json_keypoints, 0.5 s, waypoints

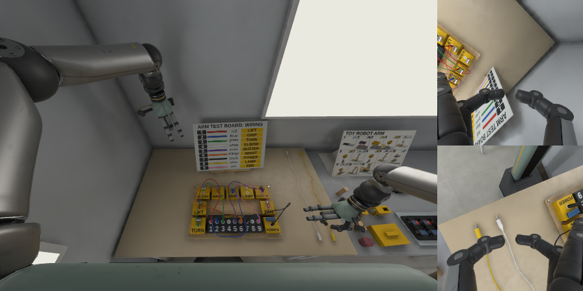R 283 -472 101, -29 35 -89, 36 90 23, 16, tips 0 -17 129, 23 102 129, 0 16 131, -23 102 129. L 658 237 341, 0 -1 -100, 82 57 0, 16, tips 0 18 129, 23 -103 129, 0 -16 131, -23 -103 129. Base. Head 0 49. Camera 132 -3 804, 66 0 -75, 0 -100 0
{"right": {"points": [318.3, -514.0, 207.4, 276.5, -488.6, 96.4, 289.4, -456.3, 104.7], "thumb": [0.0, -17.5, 128.9], "index": [23.0, 102.5, 129.4], "middle": [0.0, 16.0, 130.5], "ring": [-23.0, 102.4, 128.7]}, "left": {"points": [657.5, 238.2, 460.9, 673.0, 247.9, 340.9, 643.0, 227.1, 340.9], "thumb": [0.0, 17.8, 128.8], "index": [23.0, -102.8, 129.1], "middle": [0.0, -16.3, 130.9], "ring": [-23.0, -102.9, 129.0]}, "base": [0.0, 0.0, 0.000], "head": [0.001, 0.851]}

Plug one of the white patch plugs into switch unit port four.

{"right": {"points": [324.1, -509.1, 106.5, 275.2, -486.5, -2.2, 293.5, -456.4, 1.7], "thumb": [0.0, -17.9, 129.1], "middle": [0.0, 15.6, 130.2]}, "left": {"points": [657.5, 239.3, 460.5, 672.8, 248.7, 340.5, 643.0, 227.9, 340.5], "thumb": [0.0, 18.4, 128.7], "index": [23.0, -102.6, 129.3], "ring": [-23.0, -102.8, 129.1]}, "head": [0.004, 0.851]}
